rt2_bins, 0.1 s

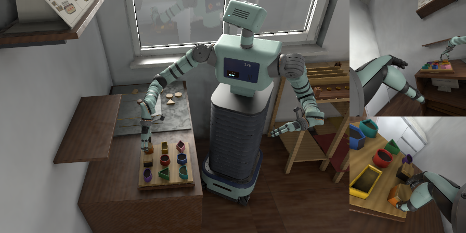R 580 -329 72, 0 0 -100, 98 22 0, 44, tips 13 11 104, 21 68 105, 5 68 105. L 310 248 163, 27 -74 -62, -84 14 -53, 81, tips 13 10 103, 18 -89 104, 3 -90 105. Base. Camera 1291 274 1005, -67 -40 -63, -47 88 -6

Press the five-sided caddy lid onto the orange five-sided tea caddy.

0 128 128 131 128 128 128 94 128 124 128 128 131 128 128 131 128 128 128 128 128 128 128 0 128 128 128 128 128 128 128 128 128 128 128 128
